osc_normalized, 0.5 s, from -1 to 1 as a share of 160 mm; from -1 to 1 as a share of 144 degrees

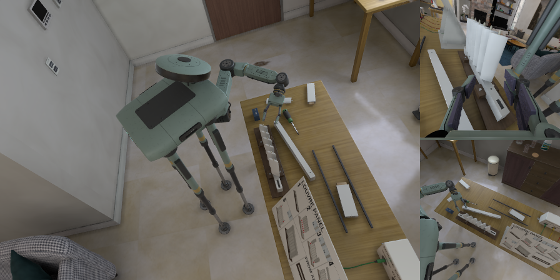R 424 -189 943, -85 -42 -32, -50 83 23, 58. Base. Camera -186 -949 2170, 18 59 -79, 77 -59 -26

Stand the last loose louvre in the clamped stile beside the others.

[0.377, 0.304, -0.048, 0.164, -0.083, 0.089, -0.08, 0.000, 0.000, 0.000]
